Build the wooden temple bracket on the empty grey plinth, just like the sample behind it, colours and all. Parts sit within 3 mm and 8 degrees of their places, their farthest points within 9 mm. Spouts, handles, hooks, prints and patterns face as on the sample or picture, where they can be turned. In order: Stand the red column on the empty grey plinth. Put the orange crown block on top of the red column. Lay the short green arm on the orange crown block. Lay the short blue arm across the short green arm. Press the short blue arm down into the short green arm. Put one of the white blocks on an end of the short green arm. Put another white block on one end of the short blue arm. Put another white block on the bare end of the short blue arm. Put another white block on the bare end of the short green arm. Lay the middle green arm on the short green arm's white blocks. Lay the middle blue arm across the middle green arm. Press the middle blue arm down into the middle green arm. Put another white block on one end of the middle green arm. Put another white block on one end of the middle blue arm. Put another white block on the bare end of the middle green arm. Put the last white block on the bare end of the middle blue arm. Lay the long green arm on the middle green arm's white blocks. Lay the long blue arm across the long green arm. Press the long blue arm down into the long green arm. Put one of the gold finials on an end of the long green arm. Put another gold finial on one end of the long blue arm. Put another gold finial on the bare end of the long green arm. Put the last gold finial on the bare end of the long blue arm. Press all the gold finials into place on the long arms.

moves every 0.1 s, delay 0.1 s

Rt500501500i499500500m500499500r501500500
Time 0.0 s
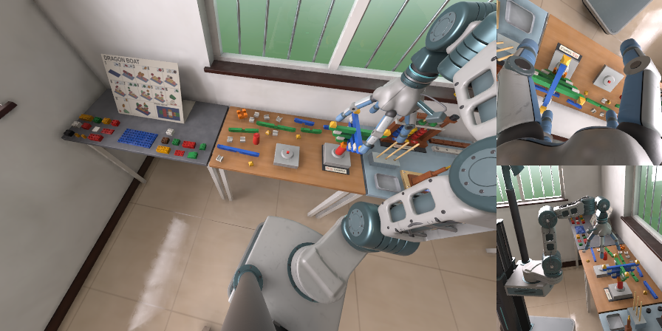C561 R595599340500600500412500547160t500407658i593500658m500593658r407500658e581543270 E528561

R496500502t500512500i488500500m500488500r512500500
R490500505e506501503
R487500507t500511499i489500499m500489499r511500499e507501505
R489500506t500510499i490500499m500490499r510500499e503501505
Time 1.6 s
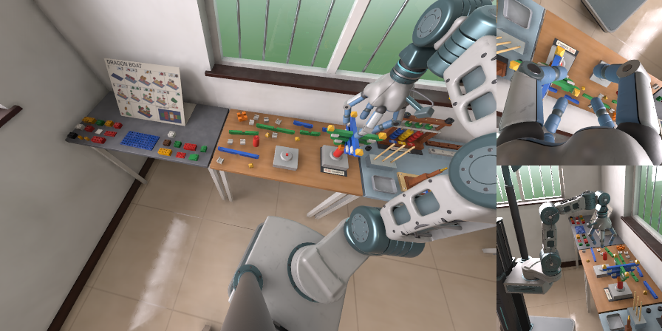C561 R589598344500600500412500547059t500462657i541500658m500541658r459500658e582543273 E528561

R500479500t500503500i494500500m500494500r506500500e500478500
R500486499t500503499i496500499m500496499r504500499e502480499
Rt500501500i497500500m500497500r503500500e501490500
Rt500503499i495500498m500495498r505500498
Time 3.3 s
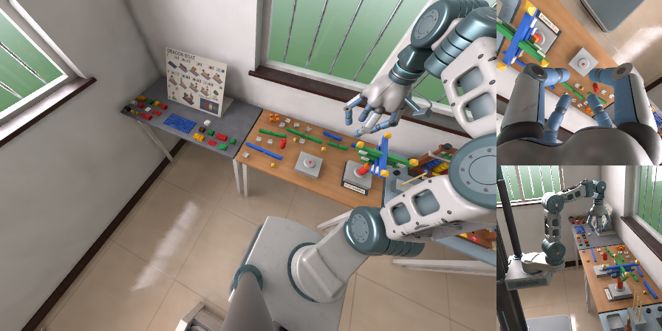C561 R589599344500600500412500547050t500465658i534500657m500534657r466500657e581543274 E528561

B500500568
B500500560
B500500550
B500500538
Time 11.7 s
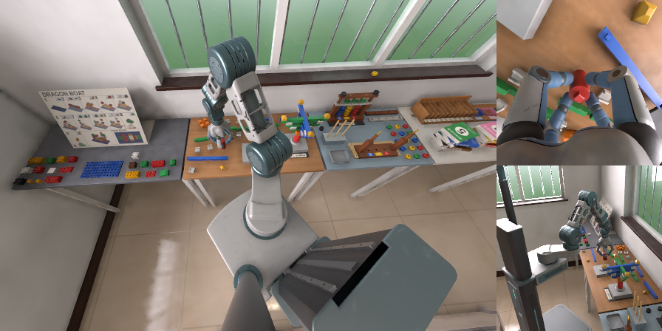C561 R462684390500600500400500501029t500475656i524500656m500524656r476500656e487559358 E464561

Rt500505498i491500497m500492497r508500497
Rt500513494i479500490m500480490r521500490
Rt500520490i470500483m500470483r530500483
R500499500i472500484m500472484
R501491500t500518491r528500484
R503482499m500473485r527500485
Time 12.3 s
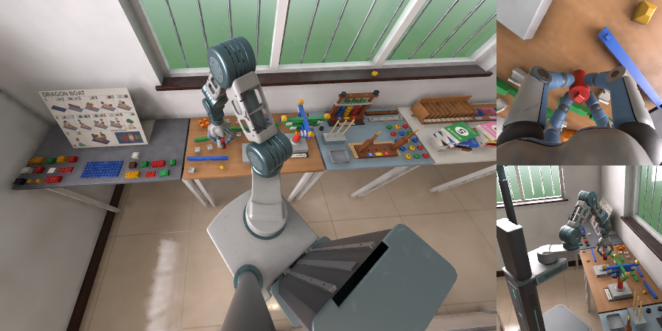C561 R462683390500600500400500501028t500476656i524500656m500523656r476500656e488558357 E464561

R511475496500499500500t500517492i473500485m500474485
R521472494i474500485
R533473491500498500500
R541477488
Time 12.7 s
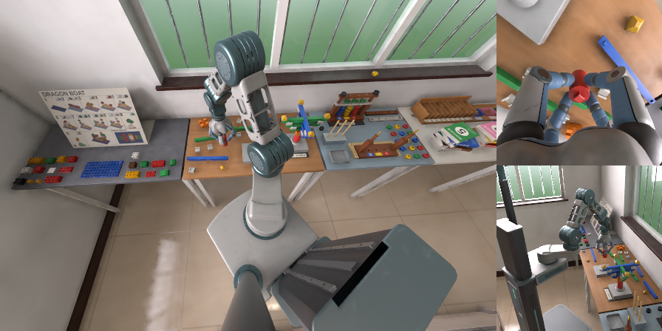C561 R468672389499600501400499500028t500476656i524500656m500524656r476500656e498551350 E464561

R545482487499498499500
R546485487499497499500
R547489487499497500500
R546493486500498500500
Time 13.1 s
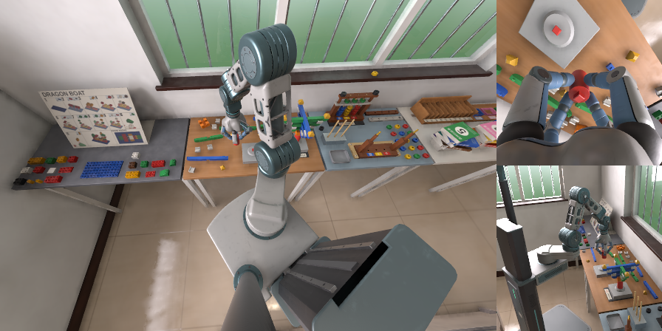C561 R487665383500600500400500496028t500476656i524500656m500524656r476500656e513546340 E464561

R540498488
R532503491500499499500e523500492
R521507494e516502500
R513510497e507503505
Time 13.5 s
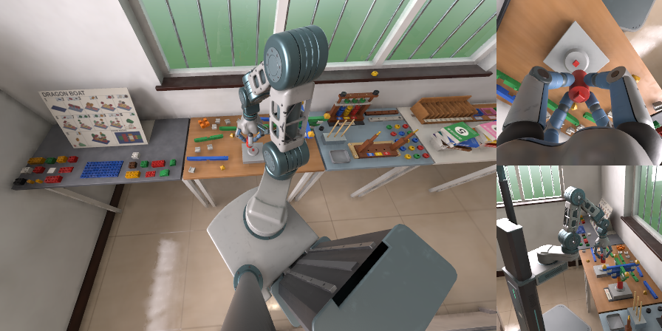C561 R503665378500600501400500494028t500476656i524500656m500524656r476500656e523545336 E464561

R504509499e501503507
R501507500e500503506
R500503500
hold
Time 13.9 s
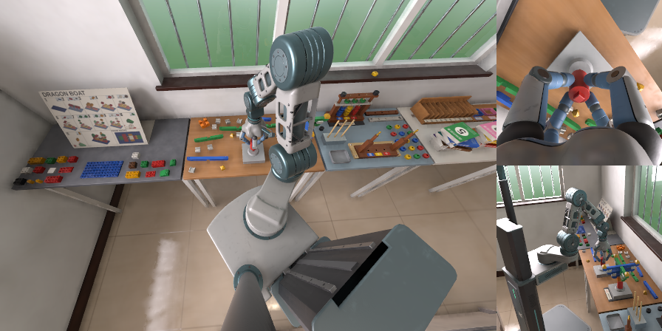C561 R505668378500600500400500494028t500476656i524500656m500524656r476500656e523546338 E464561

R499500500
hold
R500501500
R501504500499501501500
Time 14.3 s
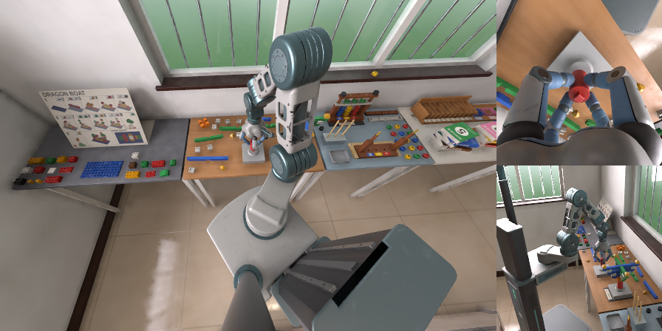C561 R505669378500600501400500494028t500476656i524500656m500524656r476500656e523546338 E464561

R501507499499502501500
R501508500
R500507499e501504504
R499507500e502505504
